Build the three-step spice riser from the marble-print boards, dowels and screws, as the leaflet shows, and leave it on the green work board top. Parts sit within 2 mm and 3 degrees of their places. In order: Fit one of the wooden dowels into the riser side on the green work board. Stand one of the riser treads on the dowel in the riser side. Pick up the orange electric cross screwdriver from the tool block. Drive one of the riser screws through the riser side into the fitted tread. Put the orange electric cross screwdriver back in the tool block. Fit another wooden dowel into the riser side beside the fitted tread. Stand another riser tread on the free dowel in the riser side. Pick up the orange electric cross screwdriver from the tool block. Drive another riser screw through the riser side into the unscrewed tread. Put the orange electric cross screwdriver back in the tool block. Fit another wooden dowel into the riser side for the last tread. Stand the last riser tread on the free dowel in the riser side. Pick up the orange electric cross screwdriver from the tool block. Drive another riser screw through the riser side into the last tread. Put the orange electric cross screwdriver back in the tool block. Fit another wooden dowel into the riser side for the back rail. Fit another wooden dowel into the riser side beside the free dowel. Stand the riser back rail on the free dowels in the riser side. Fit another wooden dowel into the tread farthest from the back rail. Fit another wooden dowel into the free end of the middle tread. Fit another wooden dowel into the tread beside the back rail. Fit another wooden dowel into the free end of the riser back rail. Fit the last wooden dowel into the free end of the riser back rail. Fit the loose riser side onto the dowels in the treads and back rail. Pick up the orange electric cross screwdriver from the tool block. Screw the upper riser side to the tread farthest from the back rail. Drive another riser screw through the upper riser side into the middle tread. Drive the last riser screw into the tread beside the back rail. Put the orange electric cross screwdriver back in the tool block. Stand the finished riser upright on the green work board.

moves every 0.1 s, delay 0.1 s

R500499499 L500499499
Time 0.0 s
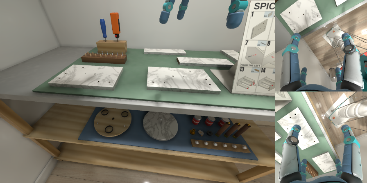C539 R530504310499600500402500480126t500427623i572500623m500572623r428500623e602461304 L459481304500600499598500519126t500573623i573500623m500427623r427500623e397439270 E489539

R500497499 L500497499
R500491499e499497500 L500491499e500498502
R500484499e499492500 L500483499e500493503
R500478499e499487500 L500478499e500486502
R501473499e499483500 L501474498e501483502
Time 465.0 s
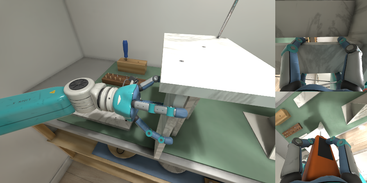C541 R556485326499600501500501400038t500472621i526500622m500523622r474500622e600443267 L519544286598498479513429569117t500562624i559500624m500432623r434500624e402539265 E516541

R502521499 Li428506472m503556498r566512490
Li428506472m503556498r566512490
R503520500 Li428506472m503556498r566512490
R503519500 Lt500447492i428506472m503556498r566512490
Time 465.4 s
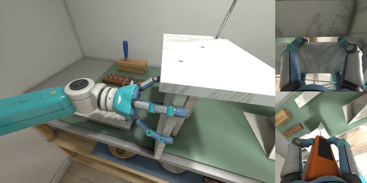C541 R556486326499600502499502400038t500472621i526500622m500523621r474500622e600444268 L519545286598498480513429569117t500562624i559500624m500432623r434500624e403539266 E516541

Li428506472m503556498r566512490
Li428506472m503556498r566512490
Li428506472m503556498r566512490
Li428506472m503556498r566512490
Li428506472m503556498r566512490
Li428506472m503556498r566512490
R502518500 Li428506472m503556498r566512490
R502510500 Li428506472m503556498r566512490
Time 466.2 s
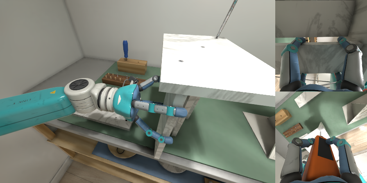C541 R556485326499600502500502400038t500472621i526500622m500523621r474500622e600444267 L519544286598498479513429569117t500562624i559500624m500432623r434500624e403539266 E516541

R502501500 Li428506472m503556498r566512490
R502499499 Li428506472m503556498r566512490
Li428506472m503556498r566512490
Li428506472m503556498r566512490
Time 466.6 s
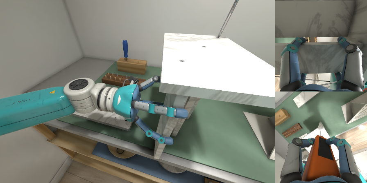C542 R556485325499600500499500400038t500472621i526500622m500523622r474500622e599443267 L519544286598498479513429569117t500562624i559500624m500432623r434500624e402539265 E516541

Li428506472m503556498r566512490
Li428506472m503556498r566512490
L500498500i428506472m503556498r566512490
R500497499 L502493501497499501500i428506472m503556498r566512490
R500492499500501500500 L503485504493498502500i428506472m503556498r566512490
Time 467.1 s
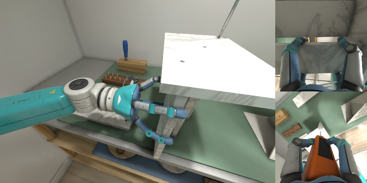C542 R557485325499600500498500400038t500472621i526500622m500523622r474500622e599443267 L519544286598498479514429569117t500562624i559500624m500432623r434500624e402539266 E516541

R501484496501500500500 L505470509486497503500i428506472m503556498r566512490
R504477492500499501500 L506458514479496504500i428506472m503556498r566512490
R512472487500499501500 L508453515474495504500i428506472m503556498r566512490
R520470482 L509454517473494503500i428506472m503556498r566512490
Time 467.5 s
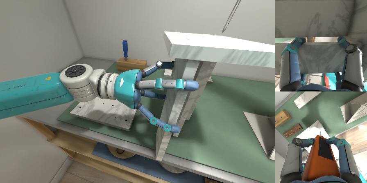C542 R558480325499600501498501400038t500472621i526500622m500523622r475500622e600441266 L521534290598499482514444582117t500562624i559500624m500432623r434500624e400533275 E516541

R527469476 L508461519472494502500i428506472m503556498r565512490
R531469473e525485474 L507469521473494501500i428506472m503557498r565512490
R529472474e521482473 L507479522473494500500i428506472m503557498r565512490
R523477478e516486477 L506487522474494499500i428506472m503557498r565512490
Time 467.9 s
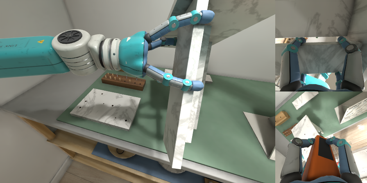C542 R569468316499600501499501400038t500472621i526500622m500523622r475500622e609435257 L524520299600500492508488599118t500562624i559500624m500431623r434500624e399517292 E516541

R516483484e511491483 L505497523473494498500i428506472m503556498r565512490
R510488490500500500500e507493488 L504504523473494497500i428506472m503556498r565512490
R505493494e504496493 L502510522473494497500i428506472m503556498r565512490
Re501498497 L500513522472494496500i428506472m503556498r565512490
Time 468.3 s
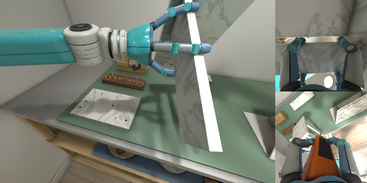C542 R577461309499600501499501400038t500472621i526500622m500523622r475500622e614430249 L527520310600500501499532595118t500562624i559500624m500432623r434500624e402515296 E516541

L499513521472494495500i428506472m503556498r565512490
L499511520472493495500i428506472m503556498r565512490
L498506518471493494500i428506472m503556498r565512490
L496502516469493493500i428506472m503556498r565512490
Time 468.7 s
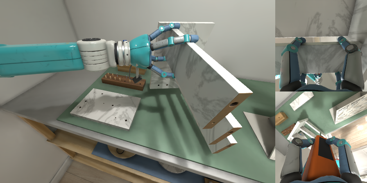C542 R577461309499600501499501400038t500472621i526500622m500523622r475500622e614429249 L527527320599500511492570571117t500562624i559500624m500432623r434500624e405520293 E516541

L496500513470493492500i428506472m503556497r565512489
L495501511470493491500i428506472m503556498r565512490
L495504508470493490500i428506472m502556498r565512490
L496507505471493489500i428506472m502556497r565512489
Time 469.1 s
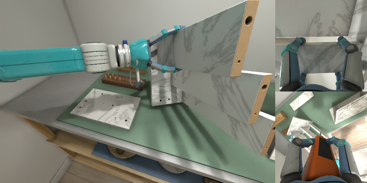C542 R577461309499600501499501400038t500472621i526500622m500523622r475500622e614429249 L525530328597500522493595531117t500562624i559500624m500432623r434500624e406523290 E516541

R499497497501500500500 L496513501471494488500i428506472m502556498r566512490
L496518498471494488500i428506472m502556497r566512489
L497526494471493487500i428506472m502556498r566512490
L499533492471493486500i428506472m502556498r566512490
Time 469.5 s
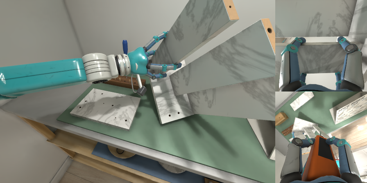C542 R577461309499600501499501400038t500472621i526500622m500523622r475500622e614429248 L523537330595499533505599488117t500562624i559500624m500432623r434500624e407530283 E516541

L500540488472494485500i428506472m502556498r566512490
L500545486473494484500i428506472m502556498r566512490
L501544486476495485500i428506472m502556498r566512490
L501538488481496487500i428506472m502556498r566512490
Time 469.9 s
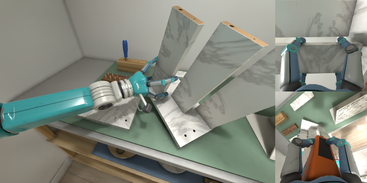C542 R577461309499600501499501400038t500472621i526500622m500523622r475500622e614429248 L523556327590498543525584452117t500562624i559500624m500432623r433500624e414542267 E516541

L501526492487497490500i428506472m502556498r566512490
L500516495492499494500i428506472m502556498r566512490
L500507497497500496500i428506472m502557498r566512490
L499506497i428506472m502557498r567512490
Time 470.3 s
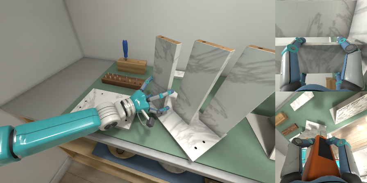C542 R577461309499600502499502400038t500472621i526500622m500523622r475500622e614429249 L523568324588498547535570438116t500561624i559500624m500432623r433500624e420545260 E516541

L499506497i428506472m502557498r567512490
Li428506472m502557498r567512490
Li428506472m502557498r567512490
Li428506472m502557498r567512490
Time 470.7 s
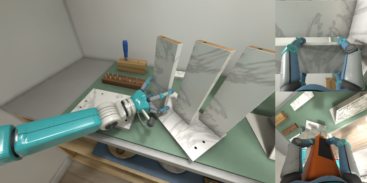C542 R577461309499600502499502400038t500472621i526500622m500523622r475500622e614429249 L523569324588498547535570438117t500561624i559500624m500431623r433500624e420545261 E516541

Li428506472m502557498r567512490
Li428506472m502557498r567512490
Li428506472m502557498r567512490
Li428506472m501557498r567512490
Li428506472m501557498r567512490
L499504497i428506472m501557498r567512490
L499504497500500499500t500458497i436503482m501547502r559508495
Lt500483502i474503500m500518504r522503504
Lt500501500i501500500m500500501r499500500
L497503496500500497500t500502500i502500500m500499501r498500501
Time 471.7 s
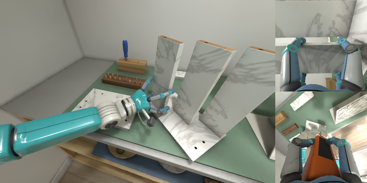C542 R577461309499600502499502400038t500472621i526500622m500523622r475500622e614429249 L524569324588500547534570438118t500562624i559500624m500430623r433500624e420545261 E516541

Lt500502500i502500500m500498500r498500500
Lt500502501i502500501m500498500r499500500
Lt500513497i514500497m500491495r491500495
R500498499 Lt500523489i525500490m500481487r480500487
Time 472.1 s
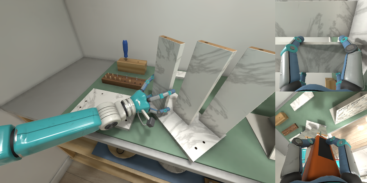C542 R577461309499600502499502400038t500472621i526500622m500523622r475500622e614429249 L523569324588498547535570438126t500566624i564500624m500426622r427500623e420545261 E516541

Lt500519490i522500490r477500484
Lt500510494i511500493m500492494r488500491
Lt500501498m500501500r500500499
Lt500499500m500504503r506500504
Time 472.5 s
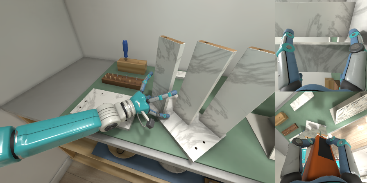C542 R577461309499600502499502400038t500472621i526500622m500523622r475500622e614429249 L523570324588498547535569437126t500587615i586500616m500410612r408500610e420545260 E516541

L500499499
Lm500502502r503500503
hold
Lr501500501
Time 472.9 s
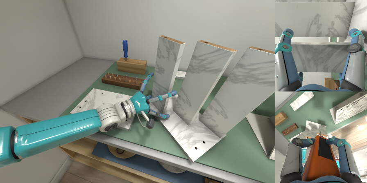C542 R577461309499600502499502400038t500472621i526500622m500523622r475500622e614429249 L523570324588498547535569437126t500586615i586500615m500413614r413500614e421545260 E516541

hold
L496498497
L491497494
L483497491
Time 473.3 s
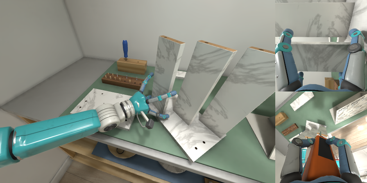C542 R577461309499600502499502400038t500472621i526500622m500523622r475500622e614429249 L522570323588498547535570437126t500586615i586500615m500414615r414500615e420545260 E516541

L476496487
L473495485e476500482
L474495485e477499482
L481496488e482498488
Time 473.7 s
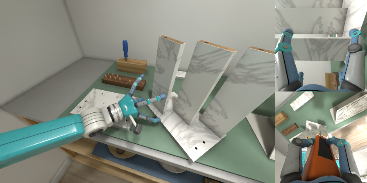C542 R577461309499600502499502400038t500472621i526500622m500523622r475500622e614430249 L512568318588498547535570437126t500586615i586500615m500414615r414500615e411545254 E516541

L487497492
L493498496
hold
hold
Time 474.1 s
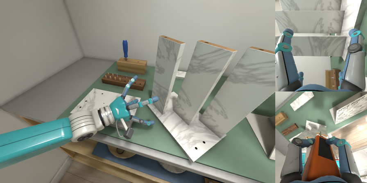C542 R577461309499600502499502400038t500472621i526500622m500523622r475500622e614429249 L507568315588498547535570438126t500586615i586500615m500414615r414500615e405544251 E516541

hold
B498500505
B493500514
B488500527
R497496496 L498497497 B484500539
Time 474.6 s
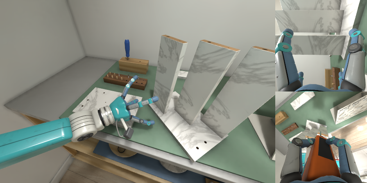C542 R577461309499600501499501400038t500472621i526500622m500523622r475500622e615429248 L507568315588498547535569437126t500586615i586500615m500414615r414500615e405544251 E516541

B479501549
B475502559
B472503572
R499498499 L499499499 B469503585
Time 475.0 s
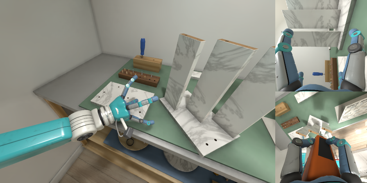C542 R577461309499600502499502400038t500472621i526500622m500523622r475500622e615429248 L507568315588498547535570437126t500586615i586500615m500414615r414500615e406544254 E516541

R499498500500499500500 L499499499500499500500 B466504596
L498499499 B466505603
B465506607
B466507607
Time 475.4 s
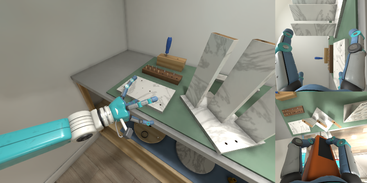C541 R577461309499600501500501400038t500472621i526500622m500523622r475500622e615430248 L507568315588498548536570438126t500586615i586500615m500414615r414500615e406544255 E516541

R499498500 B467508605
B470510601
B473512596
R501498500 B477513589
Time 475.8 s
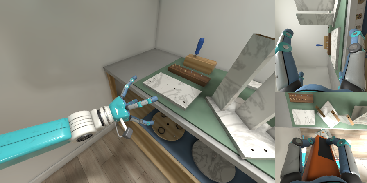C541 R577461309499600502500502400038t500472621i526500622m500523622r475500622e615430249 L507568315588498548536570438126t500586615i586500615m500414615r414500615e406544254 E516541

B480514582
B484515571
L501499500 B488516560
R501498500 B492517548
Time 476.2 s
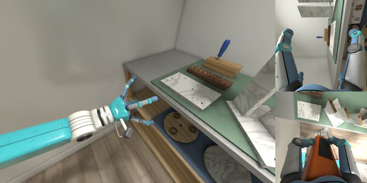C541 R577461309499600502500502400038t500472621i526500622m500523622r475500622e615430249 L507568315588498548536570438126t500586615i586500615m500414615r414500615e405544252 E516541

B498518533
R501499500500501500500 L501499501 B505519525
B514520521
L500500502500501500500 B523520517
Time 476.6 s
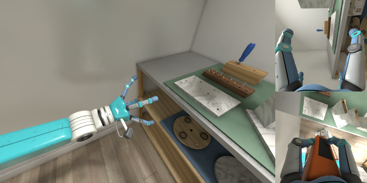C541 R577461309499600502499502400038t500472621i526500622m500523622r475500622e615430247 L507568315588498548536570438126t500586615i586500615m500414615r414500615e405545251 E516541

B531519521
L501499500500500500500 B538520533
B543520543
B548521550
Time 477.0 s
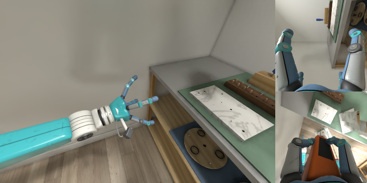C541 R577461309499600502499502400038t500472621i526500622m500523622r475500622e614430244 L507568315588498548536570438126t500586615i586500615m500414615r414500615e405544251 E516541

R499498502 B551522554
L499499501 B553523556
B553525556
B550525552
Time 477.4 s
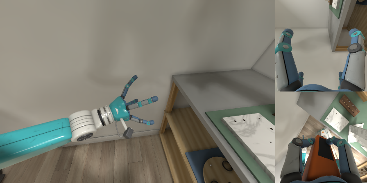C541 R577461309499600502499502400038t500472621i526500622m500523622r475500622e614430243 L507568315588498548536570438126t500586615i586500615m500414615r414500615e404544250 E516541

B546527546
B541529536
B535530526
L500499499 B526532516
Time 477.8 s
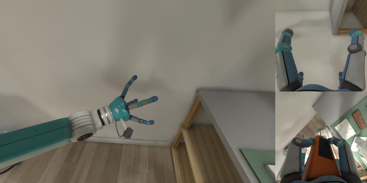C542 R577461309499600501499501400038t500472621i526500622m500523622r475500622e614430245 L507568315588498547536570438126t500586615i586500615m500414615r414500615e404544250 E516541

R499497497 B516533505
B508534492
hold
R500497496
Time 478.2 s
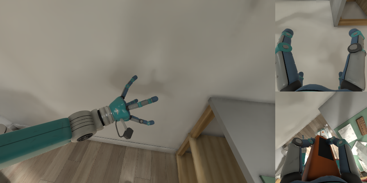C542 R577461309499600501499501400038t500472621i525500622m500523622r475500622e614429249 L507568315588498547536570438126t500586615i586500615m500414615r414500615e404544249 E516541

hold
hold
hold
R499497499
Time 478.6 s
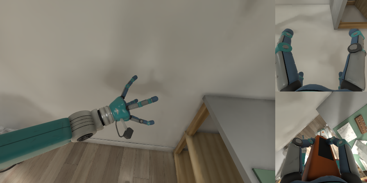C542 R577461309499600502499501400038t500472621i526500622m500523622r475500622e614429249 L507568315588498548536570438126t500586615i586500615m500414615r414500615e405544250 E516541

hold
hold
hold
B500500500
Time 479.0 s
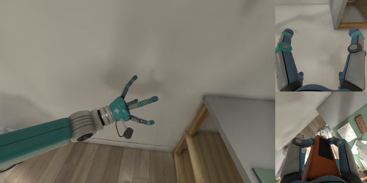C542 R577461309499600502499501400038t500472621i526500622m500523622r475500622e614429249 L507568315588498548536570438126t500586615i586500615m500414615r414500615e405544251 E516541

E492499
E471496
R498498500 L498499498 E440491
E408486
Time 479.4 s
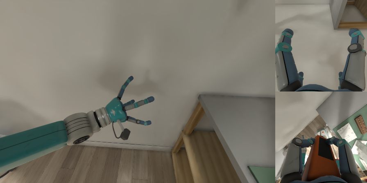C541 R572461314498600501505501400038t500472621i526500622m500523622r475500622e612430255 L501568315585498553539570440126t500586615i586500615m500414615r414500615e403544244 E512541

E380482
R501499500 L501499501 E360479
E349477
R501498499 E350477
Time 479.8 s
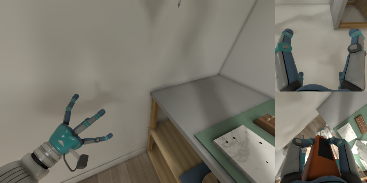C537 R520463338498600500554501416038t500472621i526500622m500523622r475500622e584431307 L458570304547498588564570467126t500586615i586500615m500414615r414500615e408546193 E482536

L501498498 E361479
E382482
E411486
R501498500 E445492
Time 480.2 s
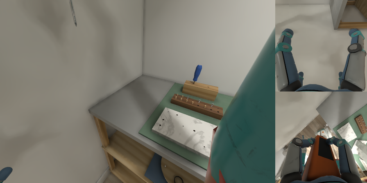C531 R456465330498600499591502460038t500472621i526500622m500523622r475500622e526433340 L423572268491498600571570508126t500586615i586500615m500414615r414500615e442548148 E449531

hold
hold
hold
hold
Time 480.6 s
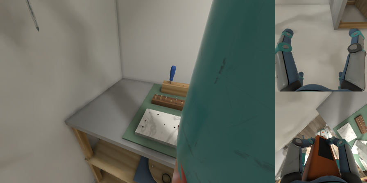C530 R443465323498600499596502472038t500472621i526500622m500523622r475500622e511434343 L418572257477498597569570518126t500586615i586500615m500414615r414500615e454549141 E441530

hold
hold
R507500502500503500500
R514504507500506500500
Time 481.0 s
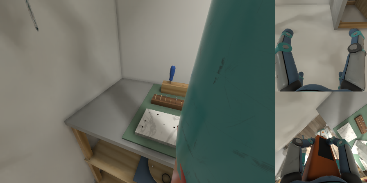C530 R443465323498600499596502472038t500472621i526500622m500523622r475500622e511434343 L418572256477498597569570518126t500586615i586500615m500414615r414500615e454549141 E441530

R523509513500509500500
R531513519500513500500
R539517523499516499500
R544519526499518499500
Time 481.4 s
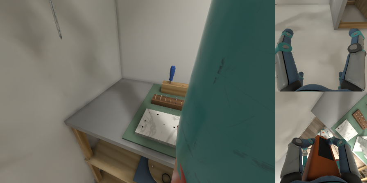C530 R454471330498600499590501457038t500472621i526500622m500523622r475500622e520436348 L418572256477498597569570518126t500586615i586500615m500414615r414500615e454549141 E441530

R545520526500519500500
R543519525500518500500
R544520526500519499500
R545521528500520499500
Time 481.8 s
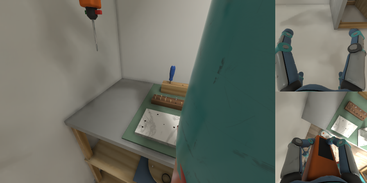C530 R472480341498600499575501434038t500472621i526500622m500523622r475500622e541441354 L418572256477498597569570518126t500586615i586500615m500414615r414500615e454549141 E441530

R545521528500519499500
R545520526500518500500
R545520526500519500500
R545520528500520499500
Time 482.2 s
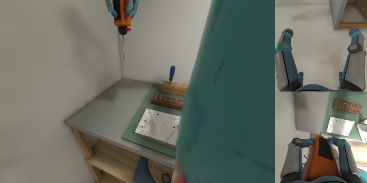C530 R492490353498600500553500415038t500472621i526500622m500523622r475500622e563445353 L418572256477498597569570518126t500586615i586500615m500414615r414500615e454549141 E441530

R544520527500519499500
R543520526500518500500
R544520527500519500500
R546520528500519499500
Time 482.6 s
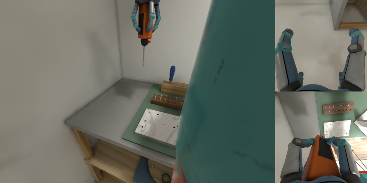C530 R511500365499600499527500404038t500472621i526500622m500523622r475500622e580447347 L418572256477498597569570518126t500586615i586500615m500414615r414500615e454549141 E441530

R547521528500520499500e526503483
R546521528500520500500
R544520527501519500500
R544520527501518499500
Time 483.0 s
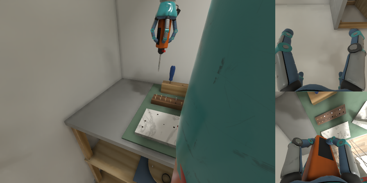C530 R531511377499600499497499400038t500472621i526500622m500523622r475500622e592448339 L418572256477498597569570518126t500586615i586500615m500414615r414500615e454549141 E441530

R544520527500518500500
R545520527500519500500
R544520527500519499500
R543519526500519499500
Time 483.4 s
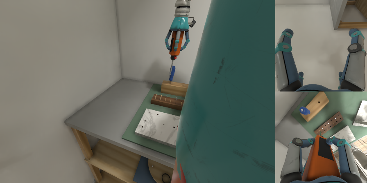C530 R550520389499600499469499405038t500472621i526500622m500523622r475500622e596447335 L418572256477498597569570518126t500586615i586500615m500414615r414500615e454549141 E441530

R543520526501519500500 L500499500
R543520526501518500500
R540517524501517499500
R535514521501515499500
